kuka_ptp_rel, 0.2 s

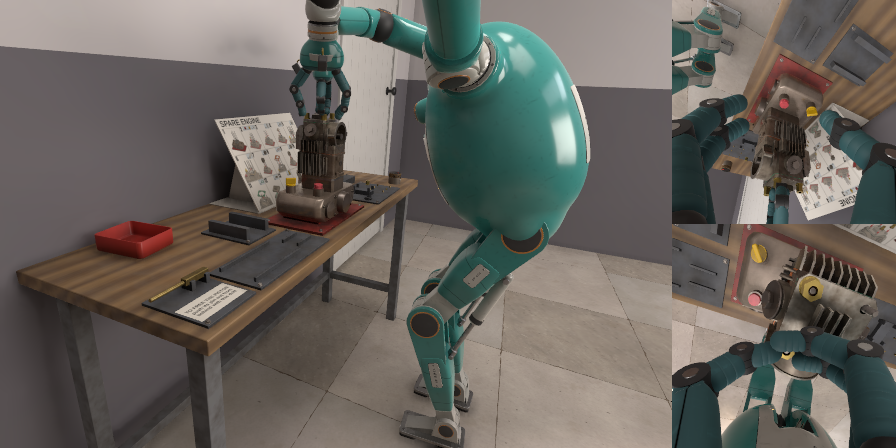R joints 132 21 -85 81 111 -83 155, 417 135 976, 0 1 -100, 37 -93 -1, 0, tips 0 -10 130, 12 -2 127, -12 14 132. L joints 94 125 -61 135 123 -72 -121, 326 326 1003, 11 -24 -97, 91 42 0, 63, tips 0 41 145, 12 -39 147, -12 -39 147. Torso joints 417. Base. Camera -89 1158 1063, 38 -86 -33, -91 -42 4

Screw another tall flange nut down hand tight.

R: PTP_REL {A1 -0.36, A2 -0.19, A3 0.77, A4 -0.15, A5 -0.48, A6 -0.61, A7 -3.83}
L: GRIP(63.3)
